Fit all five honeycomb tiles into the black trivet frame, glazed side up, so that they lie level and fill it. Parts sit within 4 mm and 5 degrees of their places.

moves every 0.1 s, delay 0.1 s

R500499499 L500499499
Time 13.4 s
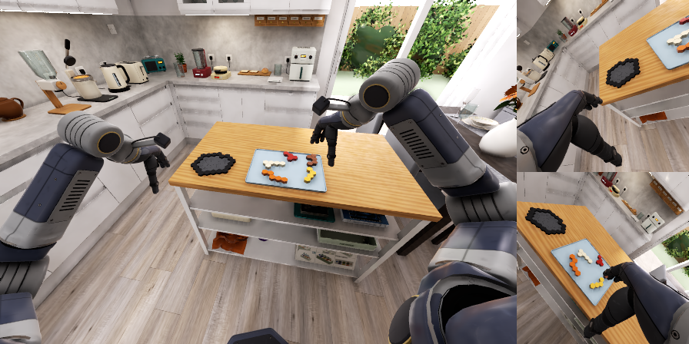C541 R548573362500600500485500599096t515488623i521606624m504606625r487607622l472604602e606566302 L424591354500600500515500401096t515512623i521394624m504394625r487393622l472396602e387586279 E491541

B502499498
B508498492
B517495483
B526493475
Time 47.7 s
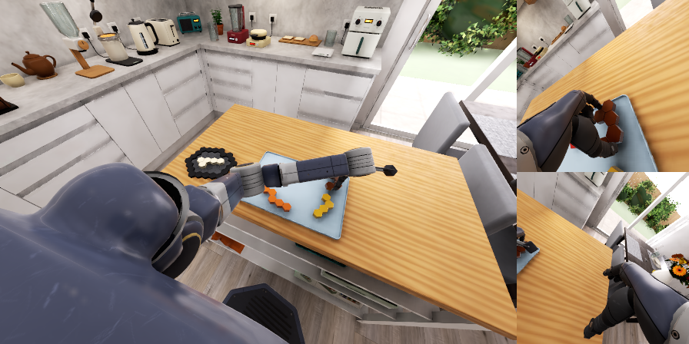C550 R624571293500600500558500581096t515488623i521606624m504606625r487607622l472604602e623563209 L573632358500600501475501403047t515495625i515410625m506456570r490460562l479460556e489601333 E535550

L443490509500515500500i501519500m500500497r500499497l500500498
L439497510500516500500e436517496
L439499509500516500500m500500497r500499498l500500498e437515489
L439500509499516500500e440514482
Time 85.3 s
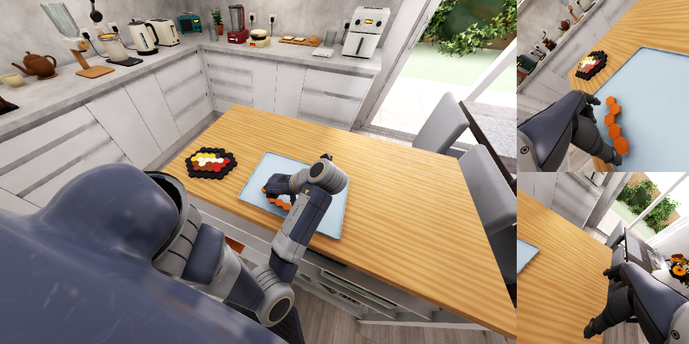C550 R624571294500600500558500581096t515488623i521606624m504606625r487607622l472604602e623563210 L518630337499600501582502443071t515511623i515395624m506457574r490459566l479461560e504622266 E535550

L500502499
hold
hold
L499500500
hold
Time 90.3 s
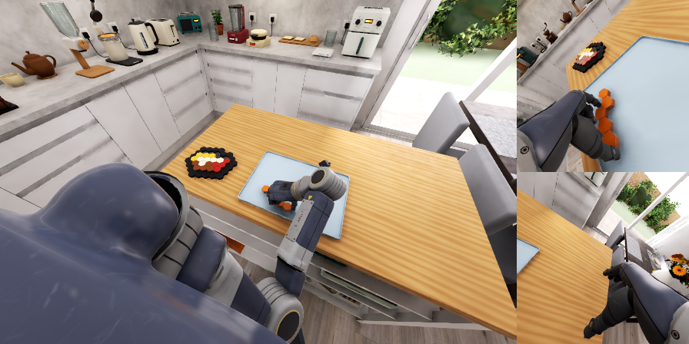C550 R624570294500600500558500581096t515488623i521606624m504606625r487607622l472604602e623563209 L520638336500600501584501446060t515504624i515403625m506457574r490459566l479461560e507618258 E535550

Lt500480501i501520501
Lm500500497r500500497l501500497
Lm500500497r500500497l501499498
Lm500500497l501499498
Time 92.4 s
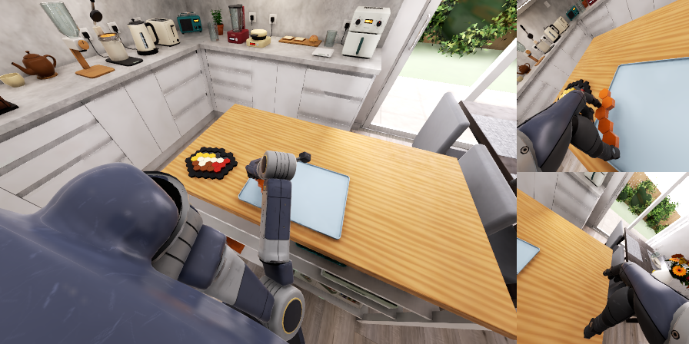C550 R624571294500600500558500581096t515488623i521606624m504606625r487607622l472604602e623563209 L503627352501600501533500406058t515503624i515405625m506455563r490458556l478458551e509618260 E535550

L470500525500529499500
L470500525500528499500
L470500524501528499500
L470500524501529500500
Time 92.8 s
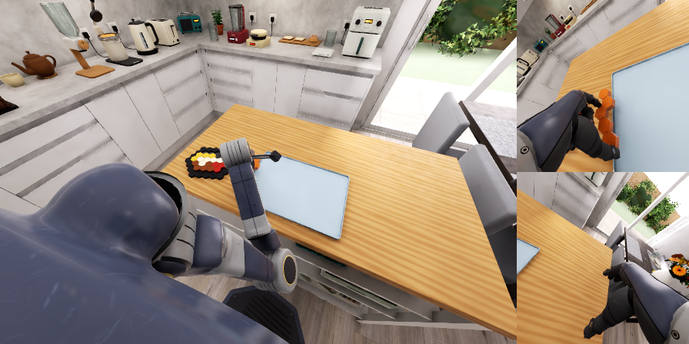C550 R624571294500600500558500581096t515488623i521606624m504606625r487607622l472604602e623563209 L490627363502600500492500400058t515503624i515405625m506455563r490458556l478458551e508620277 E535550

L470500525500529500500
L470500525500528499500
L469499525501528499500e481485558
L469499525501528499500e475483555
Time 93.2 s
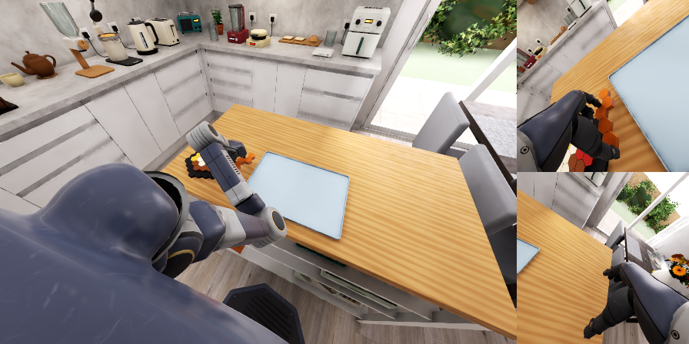C550 R624571294500600500558500581096t515488623i521606624m504606625r487607622l472604602e623563209 L476627375502600499446500416058t515503624i515405625m506455563r490458556l478458551e502615309 E535550

L469499524501528499500e469483550
L471500522500525500500e470482542
L475500518500521500500t502481501i500518501r499499500e490464540
L480499515500518500500e501452538
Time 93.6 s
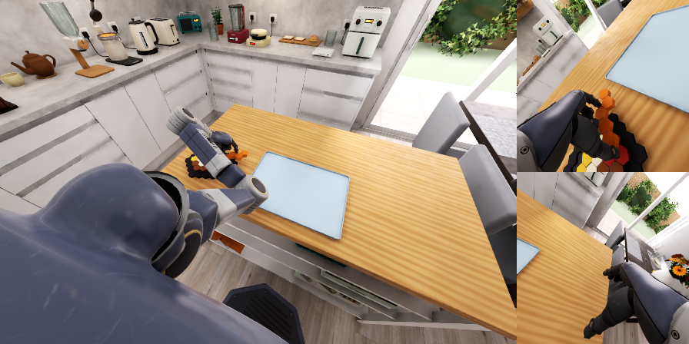C550 R624570294500600500558500581096t515488623i521606624m504606625r487607622l472604602e623563209 L466627384502600497421500439058t515503624i515405625m506455563r490458556l478458551e492610324 E535550

L481499517501520500500e492452536
L476499521501525500500e474458534
L472500523500527500500e460464530
L471502523500527500500e451473523
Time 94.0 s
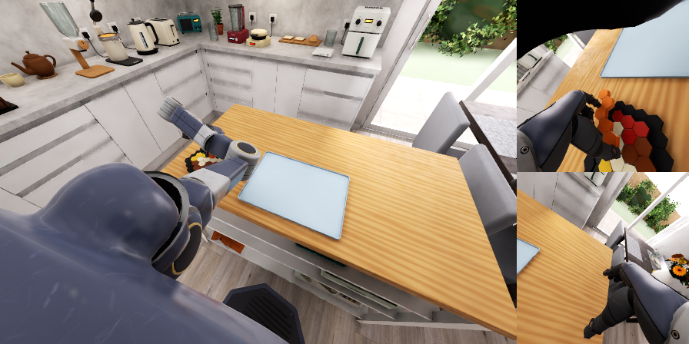C550 R624571294500600500558500581096t515488623i521606624m504606625r487607622l472604602e623563209 L456627392502600497405501468058t517503624i515405625m506455563r489457556l478458551e487590340 E535550

L474504522500525500500
L479505518500522500500t499481501
L485507512500517500500
L491509507501511500500
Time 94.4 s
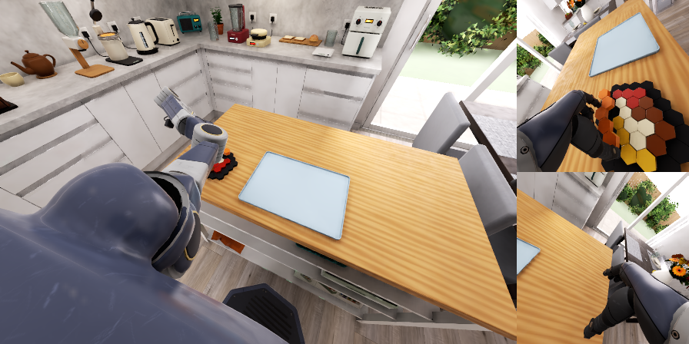C550 R624570293500600500558500581096t515488623i521606624m504606625r487607622l472604602e624563209 L445630401501600495400501503058t516503624i515405625m506455563r489457556l478458551e465580348 E535550

L496507503501505500500
L500503501
hold
hold
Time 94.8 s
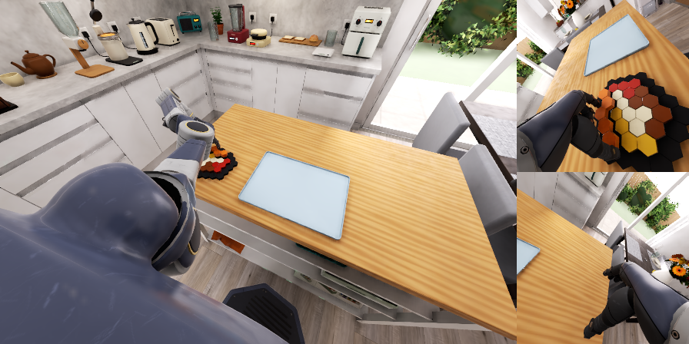C550 R624570293500600500558500581096t515488623i521606624m504606625r487607622l472604602e624563209 L444633403500600495401500510058t515503624i515405625m506455563r489457556l478458551e456578348 E535550

hold
hold
hold
L501498497
L502498496
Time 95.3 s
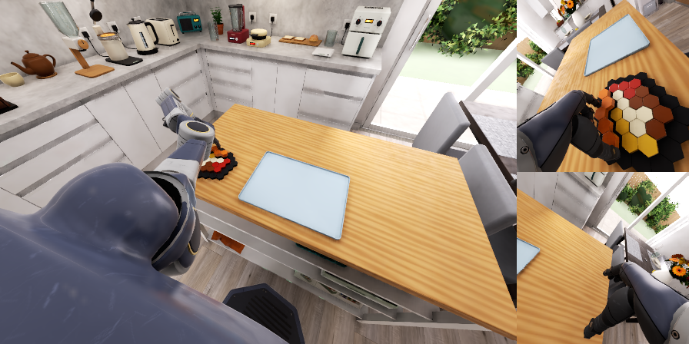C550 R624570293500600500558500581096t515488623i521606624m504606625r487607622l472604602e624563209 L444633403500600496401501510058t515503624i515405625m506455563r489457556l478458551e456578348 E535550

hold
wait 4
L500498499
hold
hold
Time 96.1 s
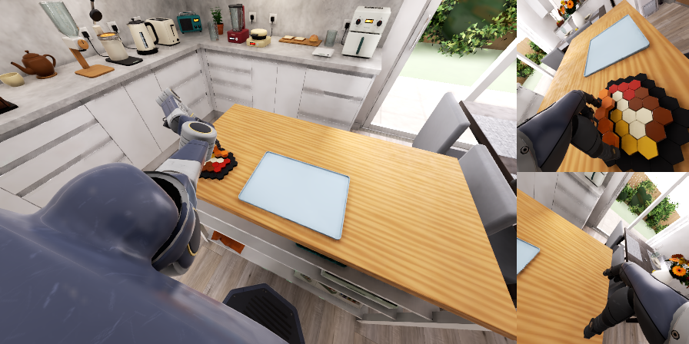C550 R624570293500600500558500581096t515488623i521606624m504606625r487607622l472604602e624563209 L444632403500600496401501510058t515503624i515405625m506455563r489457556l478458551e457579348 E535550

L500499498500501499500
L500500499
L500502499501501498500
L500503499
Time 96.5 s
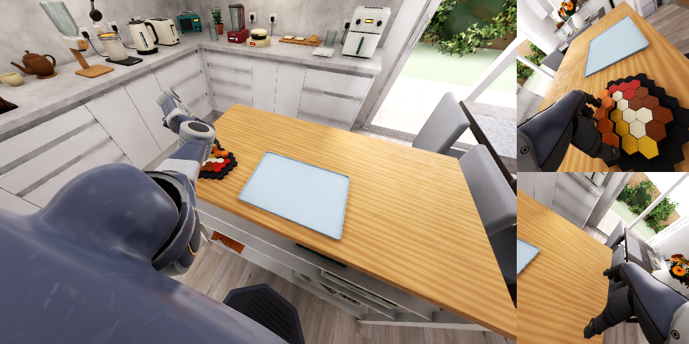C550 R624570293500600500558500581096t515488623i521606624m504606625r487607622l472604602e623563209 L444633403501600496401501511058t515503624i515405625m506455563r489457556l478458551e456578348 E535550

L500504498
L500504498
L499504497
L499504497
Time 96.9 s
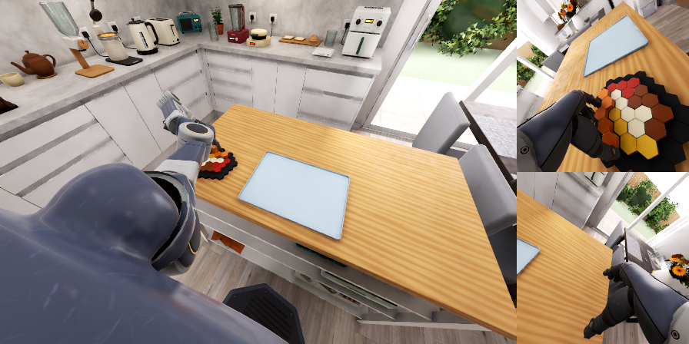C550 R624570293500600500558500581096t515488623i521606624m504606625r487607622l472604602e624563209 L444635403502600496401503512058t515503624i515405625m506455563r489457556l478458551e455579348 E535550

L499504497t499481501i502519501
L500505498
L500504498
L500503498
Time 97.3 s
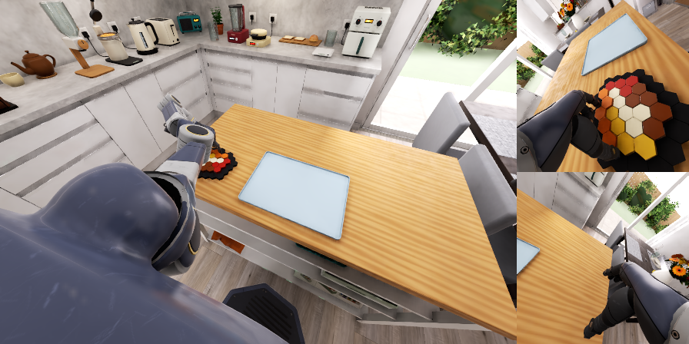C550 R624570293500600500558500581096t515488623i521606624m504606625r487607622l472604602e623563209 L444637402502600496401503511058t515503624i515404625m506455563r489457556l478458551e455581347 E535550

hold
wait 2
Lt499489501i500510501
L499498499t500499500i500501500
Lt500501500i500499500
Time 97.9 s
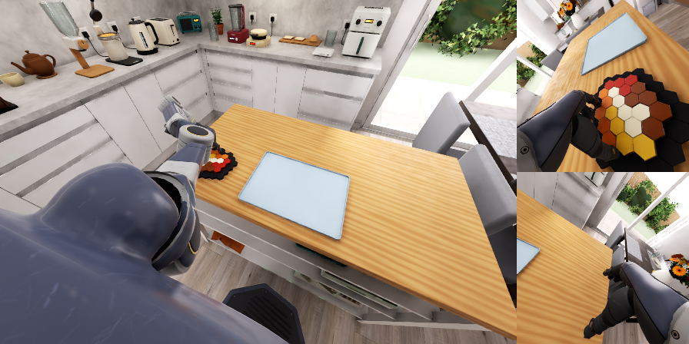C550 R624570293500600500558500581096t515488623i521606624m504606625r487607622l472604602e623563209 L444638402502600496401502511058t515503624i515404625m506455563r489457556l478458551e455581347 E535550

L500497499t500503500i500498500
Lt500504500i500497500
Lt500506499i500494499m500501502r500501502l500501501
Lt500505499i500494499m500501506r501503503l501502503
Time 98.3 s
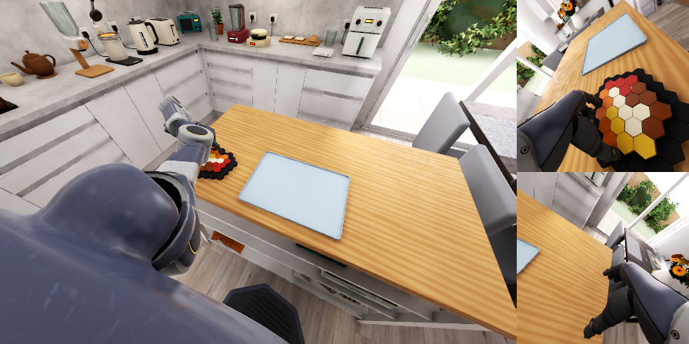C550 R624570293500600500558500581096t515488623i521606624m504606625r487607622l472604602e624563209 L444638402502600496401502512063t515506624i515401625m506455563r489457556l478458551e455581347 E535550

Lm500502507r500502506l501503504
Lm500501507r500500504l501501505
Li500501500m500500506r500500503
L500498498r500500502l501501503
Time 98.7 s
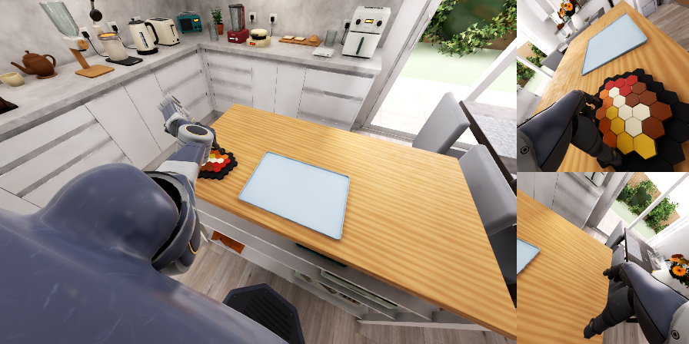C550 R624570294500600500558500581096t515488623i521606624m504606625r487607622l472604602e624563209 L444638402502600496401503512070t515511623i515395624m506457571r490459562l478461556e455581347 E535550

L500492498r500500502l501501502
L500484499r500500502l500500502
L500472499r500500502
L500463499r500500502
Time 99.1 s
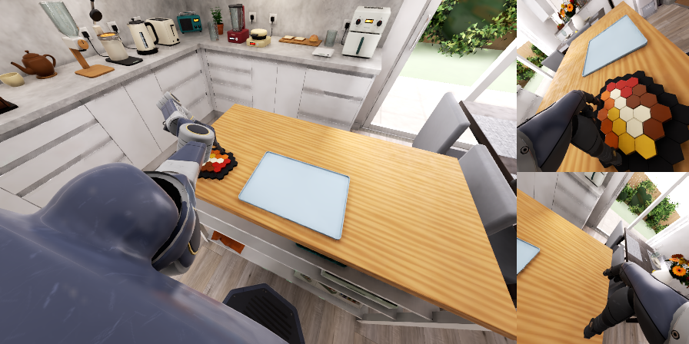C550 R624570293500600500558500581096t515488623i521606624m504606625r487607622l472604602e624563209 L444633402502600496401503512070t515511623i515396624m506457574r490459564l479461559e456578348 E535550

L500458500
L500458501e502469506
L500463502e501464505
L501469502e498466504
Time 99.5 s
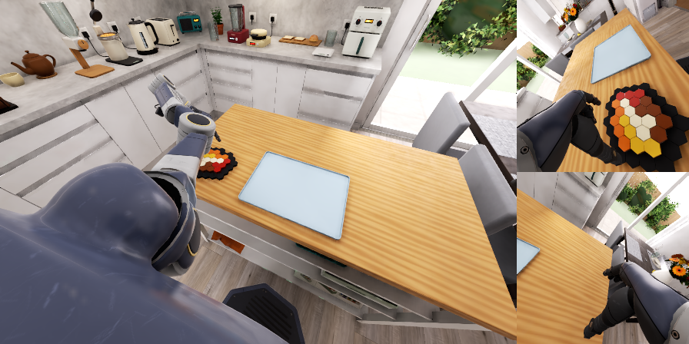C550 R624570293500600500558500581096t515488623i521606624m504606625r487607622l472604602e623563209 L444618403502600496401503511070t515511623i515396624m506457574r490459566l478461559e458571350 E535550

L500477501e496476502
L500484500e497486501
L499492499e497495499
Le498499500
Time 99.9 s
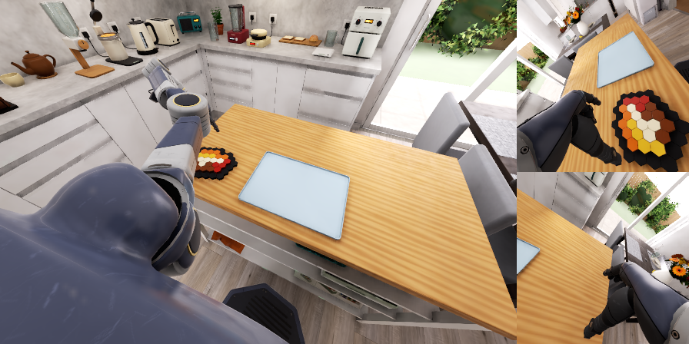C550 R624571294500600500558500581096t515488623i521606624m504606625r487607622l472604602e623564209 L444608404502600496401503512070t515511623i515396624m506457574r490459566l478461559e457560350 E535550

hold
hold
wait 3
L500500498
hold
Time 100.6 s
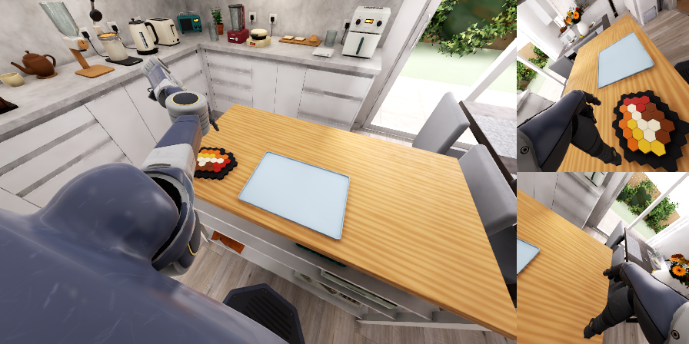C550 R624570293500600500558500581096t515488623i521606624m504606625r487607622l472604602e623563209 L444607404502600496401503512070t515511623i515396624m506457574r490459566l478461559e457560350 E535550

hold
hold
hold
hold
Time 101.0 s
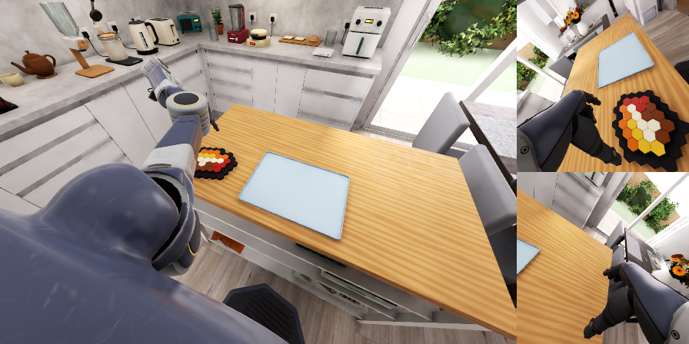C550 R624571293500600500558500581096t515488623i521606624m504606625r487607622l472604602e623563209 L444607404502600496401503512070t515511623i515396624m506457574r490459566l478461559e457560350 E535550

hold
hold
hold
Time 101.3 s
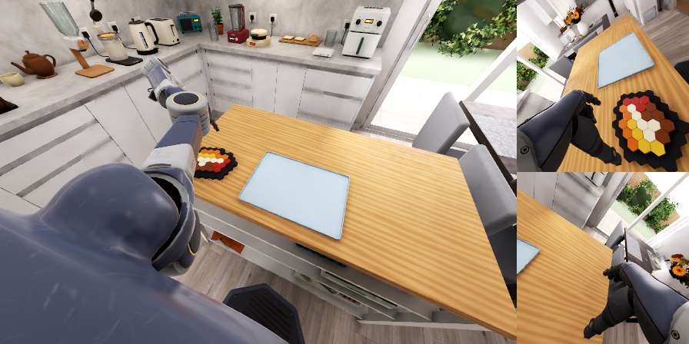C550 R624571293500600500558500581096t515488623i521606624m504606625r487607622l472604602e623563209 L444607404502600496401503512070t515511623i515396624m506457574r490459566l478461559e457560350 E535550

hold
hold
hold
hold
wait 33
done
